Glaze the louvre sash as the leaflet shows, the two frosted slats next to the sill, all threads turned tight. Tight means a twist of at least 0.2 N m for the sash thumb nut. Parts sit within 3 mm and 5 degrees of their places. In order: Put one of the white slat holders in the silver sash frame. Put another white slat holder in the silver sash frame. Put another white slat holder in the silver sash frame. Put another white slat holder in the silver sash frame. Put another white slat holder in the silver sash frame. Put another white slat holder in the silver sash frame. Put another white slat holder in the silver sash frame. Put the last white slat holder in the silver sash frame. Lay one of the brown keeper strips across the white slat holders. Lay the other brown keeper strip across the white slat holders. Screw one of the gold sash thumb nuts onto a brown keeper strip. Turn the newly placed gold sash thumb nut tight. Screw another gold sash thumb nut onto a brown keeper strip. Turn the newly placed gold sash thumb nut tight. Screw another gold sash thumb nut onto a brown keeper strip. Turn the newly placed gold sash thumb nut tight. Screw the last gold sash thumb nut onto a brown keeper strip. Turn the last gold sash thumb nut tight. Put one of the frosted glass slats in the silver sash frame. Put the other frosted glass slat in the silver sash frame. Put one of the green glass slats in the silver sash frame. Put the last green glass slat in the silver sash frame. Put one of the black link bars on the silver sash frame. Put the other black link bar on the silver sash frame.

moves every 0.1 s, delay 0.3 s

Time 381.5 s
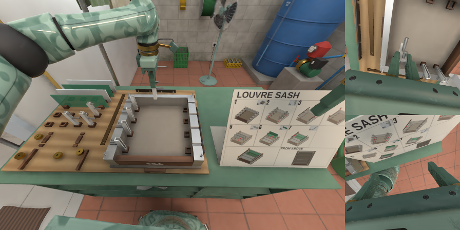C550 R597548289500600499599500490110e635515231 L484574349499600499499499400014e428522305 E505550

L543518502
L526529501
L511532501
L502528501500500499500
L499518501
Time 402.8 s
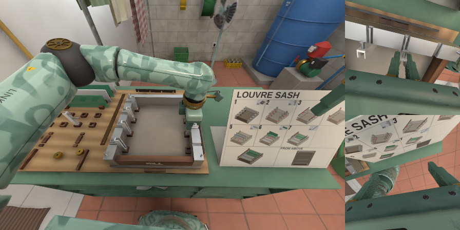C550 R597548289500600499599500490110e635515231 L517597314499600500499500400014e447529307 E505550

L500500500500500500518
hold
hold
L500500499
L500495499
L500485499
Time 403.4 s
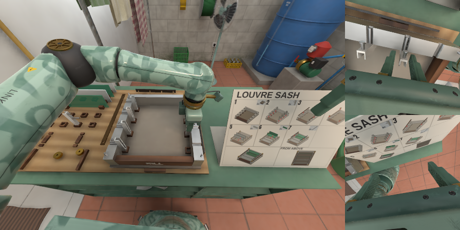C550 R597548289500600499599500490110e635515231 L517598314499600500499500400032e447529307 E505550

L495477500
L485474501
L470480503
L453490505
L442497507
L437500507
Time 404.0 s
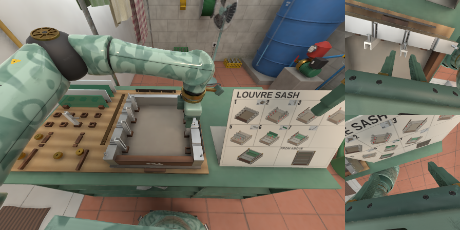C550 R597548289500600499599500490110e635515231 L512588315499600500499500400032e440522306 E505550

L436500507
L435500507
L435500507
L435500507
L436500507
